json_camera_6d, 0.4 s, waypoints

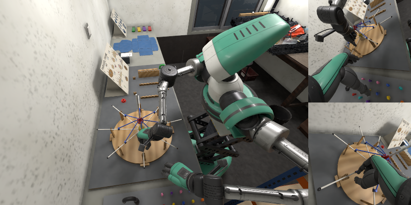R -49 227 751, 2 77 63, -73 -42 54, 3, tips 15 32 124, 17 55 123, 7 43 74, -10 40 66, -22 39 59. L 105 311 595, 2 69 72, 68 52 -52, 96, tips 15 12 123, 21 -106 124, 4 -106 125, -12 -107 122, -28 -104 102. Base. Camera 826, -2 -69 -73
{"right": {"position": [-0.049, 0.227, 0.751], "rotation": [-0.680, 0.475, -0.558, -0.733, -0.419, 0.536], "gripper": 0.003, "thumb": [0.015, 0.032, 0.124], "index": [0.017, 0.055, 0.123], "middle": [0.007, 0.043, 0.074], "ring": [-0.010, 0.040, 0.066], "little": [-0.022, 0.039, 0.059]}, "left": {"position": [0.105, 0.311, 0.595], "rotation": [0.734, -0.501, 0.458, 0.678, 0.521, -0.518], "gripper": 0.096, "thumb": [0.015, 0.012, 0.123], "index": [0.021, -0.106, 0.124], "middle": [0.004, -0.106, 0.125], "ring": [-0.012, -0.107, 0.122], "little": [-0.028, -0.104, 0.102]}, "base": [0.000, 0.000, 0.000]}

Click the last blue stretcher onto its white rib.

{"right": {"position": [-0.049, 0.232, 0.755], "rotation": [-0.678, 0.479, -0.557, -0.734, -0.415, 0.537], "gripper": 0.007, "thumb": [0.015, 0.032, 0.124], "index": [0.015, 0.065, 0.126], "middle": [0.007, 0.043, 0.074], "ring": [-0.010, 0.040, 0.066], "little": [-0.021, 0.039, 0.059]}, "left": {"position": [0.104, 0.312, 0.596], "rotation": [0.734, -0.502, 0.457, 0.679, 0.521, -0.518], "gripper": 0.096, "thumb": [0.015, 0.012, 0.123], "index": [0.021, -0.106, 0.124], "middle": [0.004, -0.106, 0.125], "ring": [-0.012, -0.107, 0.122], "little": [-0.028, -0.104, 0.102]}, "base": [0.000, 0.000, 0.000]}
